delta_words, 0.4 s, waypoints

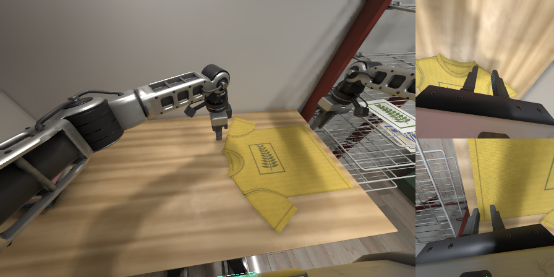R 430 404 422, -8 100 -1, -96 -8 -26, 24. L 38 396 374, 9 100 1, -12 0 99, 30. Base. Head -6 49. Camera 1291, 0 75 66, 100 0 0

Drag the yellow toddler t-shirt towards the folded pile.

R right 8 down 27 away 4 cw 8 L right 47 down 35 away 8 tipright 1 B500500500 E501500
